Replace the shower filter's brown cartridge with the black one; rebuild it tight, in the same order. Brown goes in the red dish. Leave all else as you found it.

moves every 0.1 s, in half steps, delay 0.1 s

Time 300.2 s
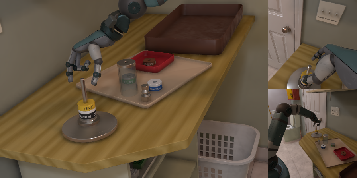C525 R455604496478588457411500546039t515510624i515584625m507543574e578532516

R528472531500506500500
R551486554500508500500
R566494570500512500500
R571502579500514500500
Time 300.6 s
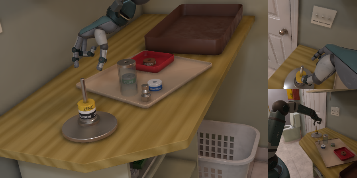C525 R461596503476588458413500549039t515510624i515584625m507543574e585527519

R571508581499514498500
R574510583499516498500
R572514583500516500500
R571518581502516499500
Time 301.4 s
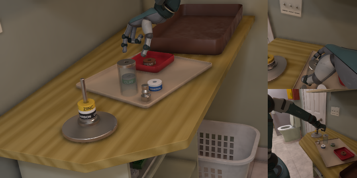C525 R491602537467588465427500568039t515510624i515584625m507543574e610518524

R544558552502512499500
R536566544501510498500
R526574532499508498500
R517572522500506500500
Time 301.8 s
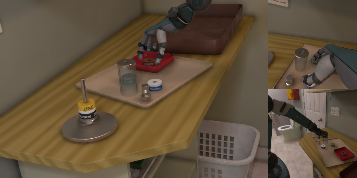C525 R501615548464588468434500575039t515510624i515584625m507543574e610518526

R510560514
R504544507
R502526501
hold
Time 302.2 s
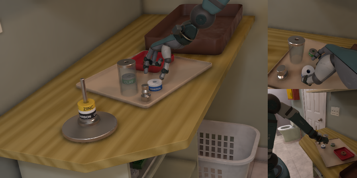C525 R503628551463588469436500577039t515510624i515584625m507543574e602520529

hold
hold
hold
R501516502
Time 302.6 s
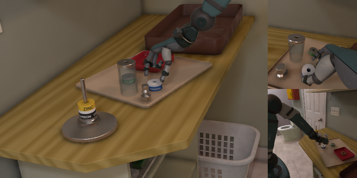C525 R504629551463588469436500577039t515510624i515584625m507543574e602520529

R501534502
R498538501
R500530500
R500518500
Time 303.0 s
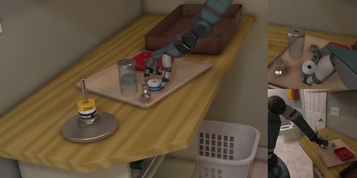C525 R503635551463588469436500577039t515510624i515584625m507543574e597522530

R500506500
hold
hold
Rt500505500i500495500
hold
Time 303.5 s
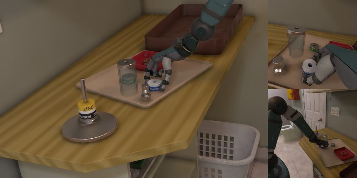C525 R503637551463588469436500577039t515510624i515584625m507543574e595523531

Rt500505500i500495500
Rt500504500i500495500
Rt500504500i500495500
Ri500495500
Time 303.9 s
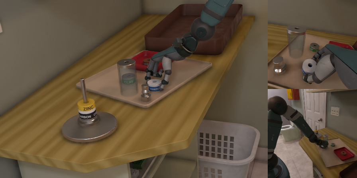C525 R503637551463588469436500577030t515515624i515577625m507543574e595523531

Rt500504500i500495500
Rt500502500i500498500
Rt500508499i500493499m500500498
Rt501514498i502487498m500500497
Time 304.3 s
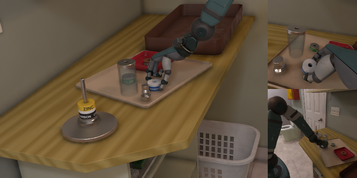C525 R503637551463588469436500577027t515517624i515574625m507543574e595523531

R500498500t501516497i502485497m500500497
R500482500t501517497i502484496m500500497
R500462500m500500497
R499436496m500500497
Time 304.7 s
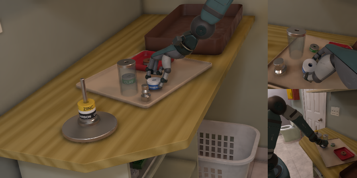C525 R503635551463588469436500577025t515518624i516573625m507543570e597522530

R494416493500498500500i501485497m500500497
R485404485500496500500
R479404477500494500500m500500497
R469410465500490500500
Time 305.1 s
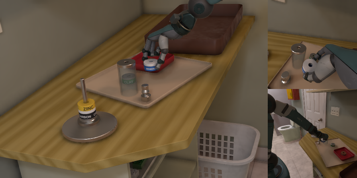C525 R501616549464588468434500575025t515518624i515573625m507543567e608518527

R457418452500488500500
R447430440500486500500m500501498
R439444432500484500500
R435462427500484500500
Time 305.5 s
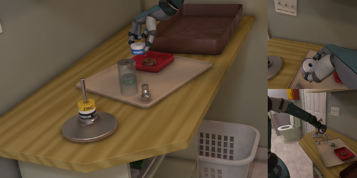C525 R492599538467588465427500568025t515518624i515573625m507544564e612517524

R432474422500484500500
R431484420500484500500
R431490420500484500500
R432494422499486502500
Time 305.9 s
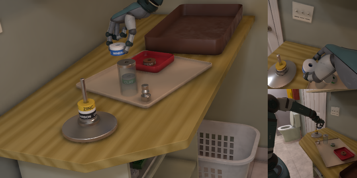C525 R477594522473588461419500559025t515518624i515573625m507544563e602520523

R434496423499486502500
R437500427501488502500
R440504430501488502500
R447508438498490501500
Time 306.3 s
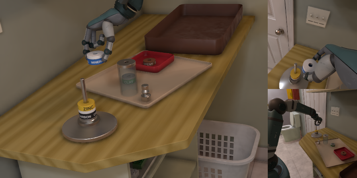C525 R463593506476588459413500550025t515518624i515573625m507544563e589525520

R456514448498492501500
R472522469
R490524486
R499514498
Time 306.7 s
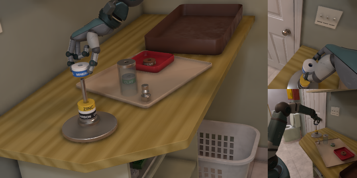C525 R455597497479588458411500546025t515518624i515573625m507544563e579531517

R500504500
R500500500t499516497m500501499
hold
hold
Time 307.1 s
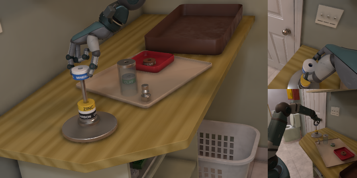C525 R455598496478588457411500546025t515519624i515573625m507545563e578531516

hold
hold
R500502500
R499504498
R499506498
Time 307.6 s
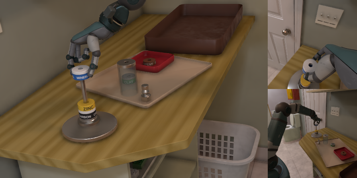C525 R455598496478588457411500546025t514519624i515573625m507545562e578531516

R499508498
R500508500
R500508500t502516497i502484497
R500510500
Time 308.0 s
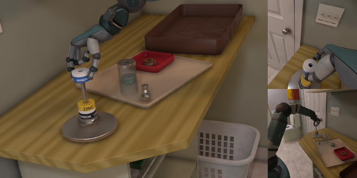C525 R454600496478588457411500546025t514519624i515573625m507545562e578532516

R500510500
hold
hold
hold
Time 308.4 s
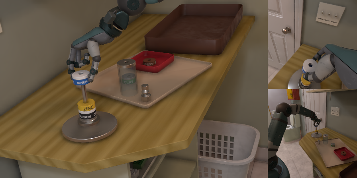C525 R454602496478588457411500546025t515519624i515573625m507545562e577532516

hold
R501510502
R501522502
R500530500
R500536500
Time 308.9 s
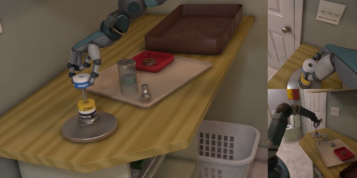C525 R454605496478588457411500546025t515519624i515573625m507545562e577532516

R502546499
R500552500
R500542500
R500526500
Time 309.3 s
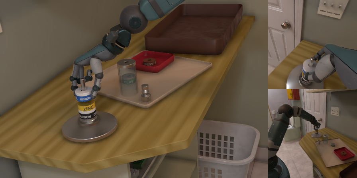C525 R455614496478588457411500546025t515518624i515573625m507545562e574535516

R501512502
hold
hold
R500500500
Rt501512498i502488498
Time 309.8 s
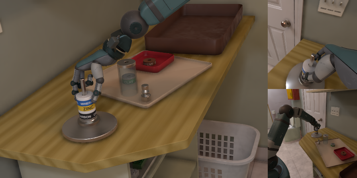C525 R455617496478588457411500546026t515518624i515573625m507545562e573536516

Rt500504499i501496499
Rt500499500i500501500
Rt500497500i499503500
Rt500495500i499505500
Rt500490500i500511500m500499505
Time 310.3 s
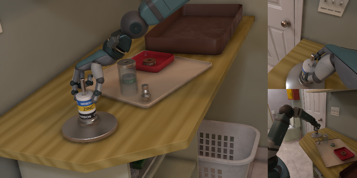C525 R455617496478588457411500546029t515516624i515575625m507545562e573536516

Rt500494500i500509500m500498507
Ri500505500m500499508
Ri500501500m500500506
Rt500501500m500500505
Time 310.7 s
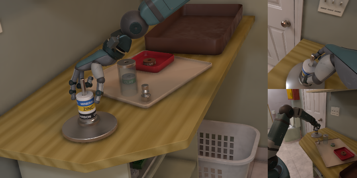C525 R455617496478588457411500546040t515509624i515584625m507543569e573536516

hold
hold
R500482500
R500462500
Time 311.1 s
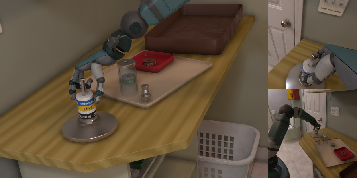C525 R455617496478588457411500546039t515510624i515584626m507543574e573536516

R502446499
R500436500
R500434500
R501438504
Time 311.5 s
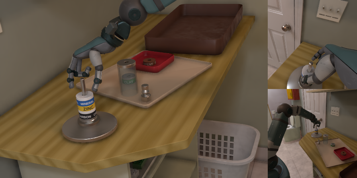C525 R455607496478588457411500546039t515510624i515584626m507543574e576533516

R507452517500502500500
R514468533500504500500
R524478560500510500500
R530482583500514500500
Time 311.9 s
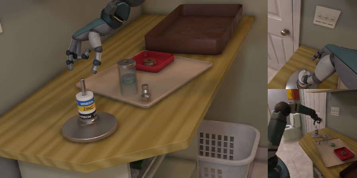C525 R456596500477588458412500547039t515510624i515584626m507543574e580530517

R536488596500516500500
R537492600500516500500
R537496600500518500500
R538498602500518500500
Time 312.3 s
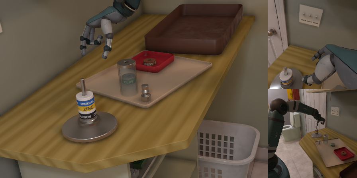C525 R463593519472588460418500557039t515510624i515584626m507543574e589525522

R538500602502518499500
R538506602501518498500
R536514596499518498500
R535524592500518500500
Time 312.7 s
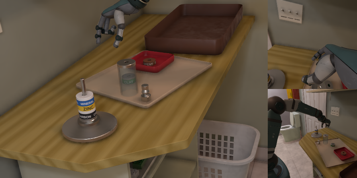C525 R470593538467588464426500567039t515510624i515584626m507543574e595522527

R531534585502516499500
R529546577502514499500
R525558566500512500500
R522564554500510500500
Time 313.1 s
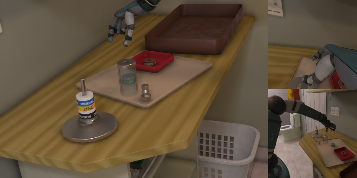C525 R478601558463588469436500576039t515510624i515584626m507543574e596522530

R516570541500508500500
R511574530500506500500
R509574522
R504570515500502500500
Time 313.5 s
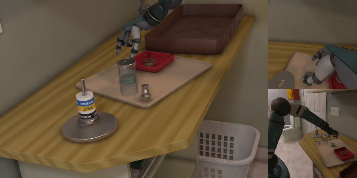C525 R481616567461588471441500580039t515510624i515584626m507543574e592525534

R502558508
R501542504
R503522503
R502508501500500500500
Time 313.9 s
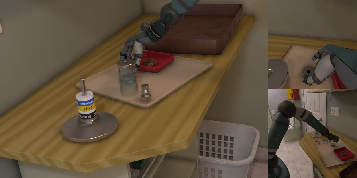C525 R482628569461588472441500581039t515510624i515584626m507543574e586529537

hold
hold
R500514500
R498530501
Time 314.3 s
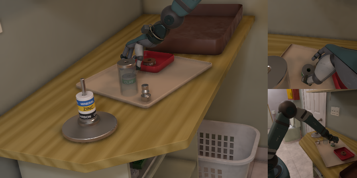C525 R482630569461588472442500581039t515510624i515584626m507543574e585529537

R498536501
R500528500
R502516499
hold
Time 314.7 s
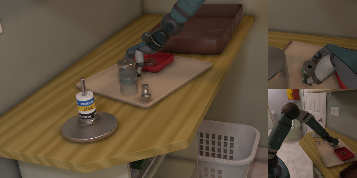C525 R482636569461588472442500581039t515510624i515584626m507543574e582531539

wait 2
Rt500505500i500496500
hold
Ri500495500
Rt500504500i500495500
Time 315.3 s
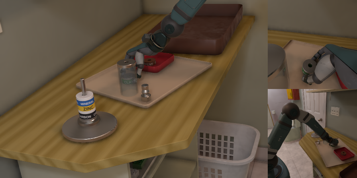C525 R482637569461588472442500581034t515513624i515582626m507543574e581532539

Ri500495500
Rt500503500i500495500
Rt500504500i500494500
Ri500494500
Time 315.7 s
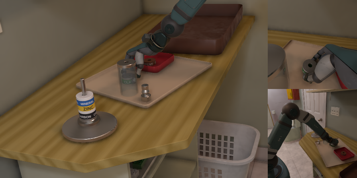C525 R482637569461588472442500581028t515517624i515576626m507543574e581532539

Ri501496500
Rt501509499i502491498m500500498
Rt501515497i502486496m500500497
Rt502516497i502485496m500500497
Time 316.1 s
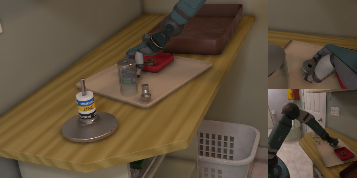C525 R482637569461588472442500581026t515517624i515573626m507543573e581532539

R500490500t501517497i501484497m500500497
R500472500m500500497
R499446498m500500497
R498422494500498500500m500500497
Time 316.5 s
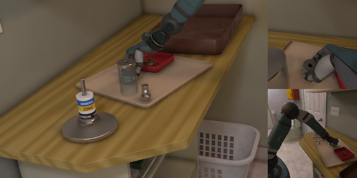C525 R482634569461588472442500581025t515518624i515573625m507543569e583530538

R493404483500496500500
R490400472500494500500m500500497
R483404457500490500500
R477414442500488500500
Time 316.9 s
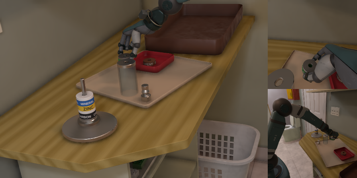C525 R481617567461588471440500580025t515518624i514572625m507543566e592525534

R473428427499486498500m500501498
R467442414499484498500
R463456407500482500500
R463470400501480502500
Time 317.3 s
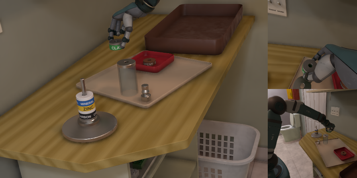C525 R475598551465588467431500573025t515518624i514572625m507544563e595522529

R462480397500480500500
R460488397498482501500
R460494397498482501500
R462496398500482500500
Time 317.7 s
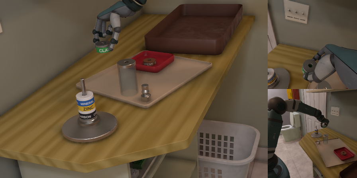C525 R468594532470588463423500563025t515518624i514572625m507544563e591524525

R466498404500484500500
R467500408499484502500
R469504413499486502500
R471510423500488500500
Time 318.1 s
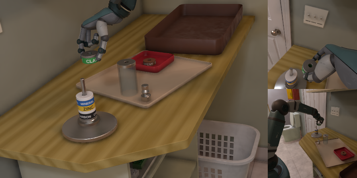C525 R460593511475588460415500553025t515518624i514572625m507544563e584527520

R479518443500492500500
R491524469498496501500
R499520488
hold
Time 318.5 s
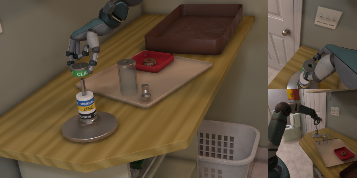C525 R455597497478588458411500546025t515518624i514572625m507544563e579531517

R500502500
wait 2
R500500500
R499502498
R499504498
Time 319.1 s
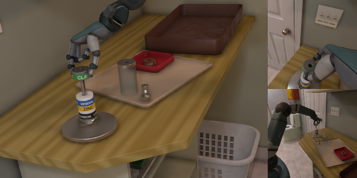C525 R455598496478588457411500546025t515518624i514572625m507544563e579531516

R500506500
R500508500
R500510500t500517497
R500510500
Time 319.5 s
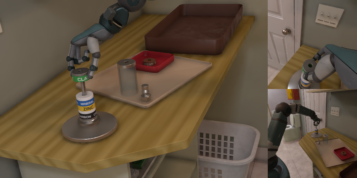C525 R455600496478588457411500546025t515518624i514572625m507544563e578532516

R501508502
R501506502
hold
hold
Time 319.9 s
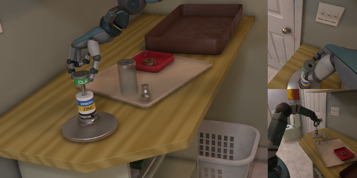C525 R455601496478588457411500546025t515518624i514572625m507544563e578532516

R500500500
hold
R500506500
R500514500
R500526500
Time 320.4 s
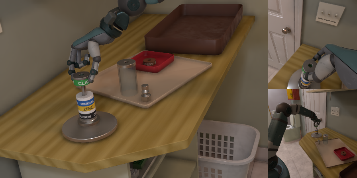C525 R455603496478588457411500546025t515518624i514572625m507544563e577532516

R500536500
R500536500
R500528500
R500518500
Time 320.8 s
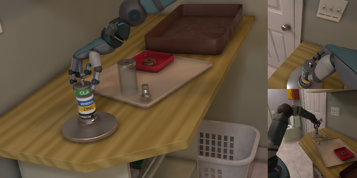C525 R454610496478588457411500546025t515518624i514572625m507544563e576533516

hold
hold
Rt500513498i502488498
Rt500504499i501496499
Rt500499500i500501500
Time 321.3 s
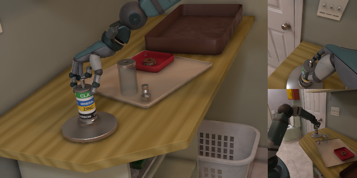C525 R454611496478588457411500546025t515518624i515573626m507544563e575534516

Rt500497500i500503500
Rt500495500i500505500
Rt500490500i500512500m500499505
Rt500493500i500509500m500500506
Rt501497500i501505500m500500506
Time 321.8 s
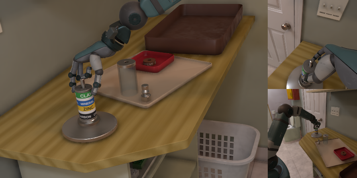C525 R454611496478588457411500546032t514514624i515577625m507544563e575534516

Rm499500506
Ri500499500m499499505
hold
Rm500500502
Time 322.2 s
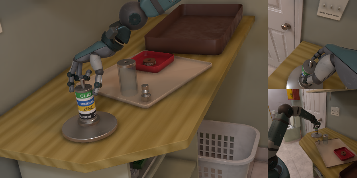C525 R454611496478588457411500546040t515509624i515584626m506543572e575534516

hold
R500496500t499494500i500506500
R500482500
R500464500t500495500
R501448502
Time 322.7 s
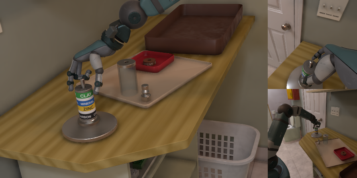C525 R454610496478588457411500546045t515505624i515588626m506543574e575534516

R501440502
R507448508
R512464521500502500500
R527482549500506500500
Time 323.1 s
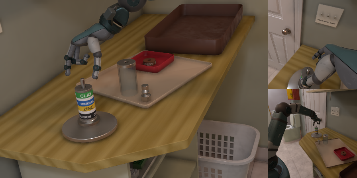C525 R455598497478588457411500546048t515504624i515589626m506543574e579531517

R540494572500512500500
R549502584500514500500
R551510589500514500500
R551516591500516500500
